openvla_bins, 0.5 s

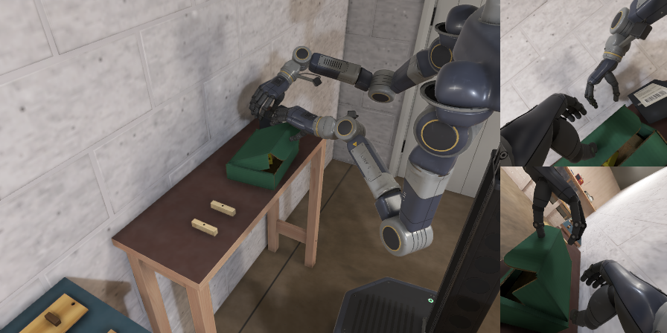R 52 -176 1318, -38 83 42, -53 18 -83, 56, tips 15 11 124, 21 82 126, 4 82 126, -12 83 122, -27 85 109. L 112 -118 1208, -48 37 80, 60 80 -1, 55, tips 15 -12 124, 21 -82 125, 4 -82 126, -12 -83 122, -28 -85 109. Base. Camera 767, -4 -81 -58

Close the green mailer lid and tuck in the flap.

97 148 127 186 140 102 148 128 128 128 128 128 128 128 128 128 128 128 128 128 128 128 128 128 129 128 128 128 149 128 128 128 128 128 128 128 128 128 128 128 128 128 128 128 128 128 128
